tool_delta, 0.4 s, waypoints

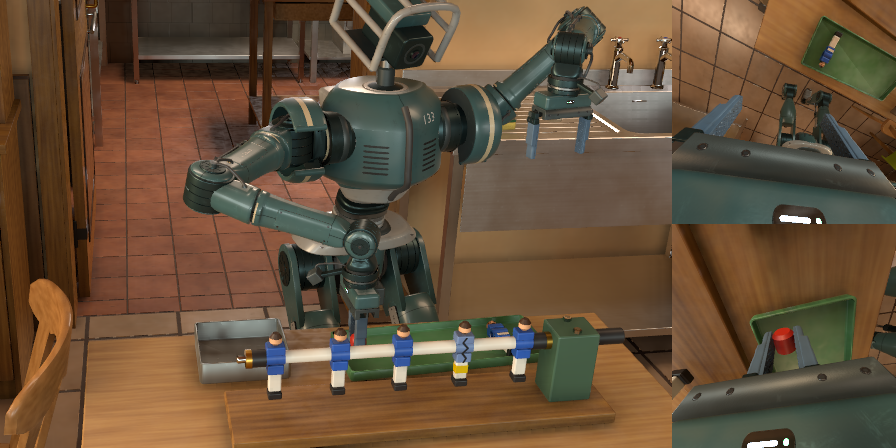R 83 923 1623, 1 100 0, -25 0 97, 27. L 476 612 1885, 0 100 0, -91 0 -41, 110. Base. Camera 984, 2 39 92, 100 -5 0

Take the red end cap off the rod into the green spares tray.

R500498538500500500473 L500500500 B500500500
